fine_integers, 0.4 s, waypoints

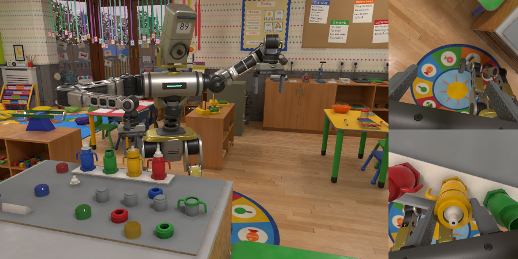R 327 -216 125, 0 0 -100, 2 -100 0, 54. L 337 386 370, 0 0 -100, 0 -100 0, 110. Base. Camera 1593 -222 571, -94 20 -27, 21 98 0
32706,-21606,12533,-31380,-361,55,5389,33698,38639,37016,31416,8,4,11000,0,0,0

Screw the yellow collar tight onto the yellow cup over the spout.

32719,-21713,12428,-28858,12461,-26,4791,33742,38585,37035,31416,6,1,11000,-1,-1,1
